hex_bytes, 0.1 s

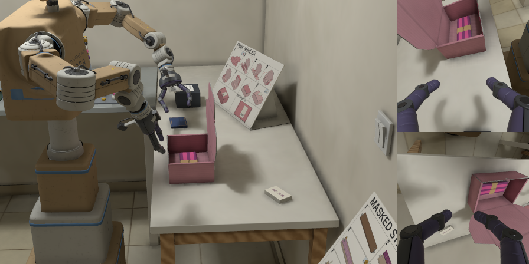R -122 747 1594, 33 86 38, -12 -36 92, 34, tips 0 -26 146, 0 25 147. L -92 825 2109, 26 69 -68, -96 29 -8, 74, tips 0 46 146, 0 -45 146. Base. Camera 960, 0 41 91, 100 1 0

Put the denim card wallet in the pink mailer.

7FF803802800800800B9A80080080080080080071380A75C7C67C37B668B800800800800800800800800800
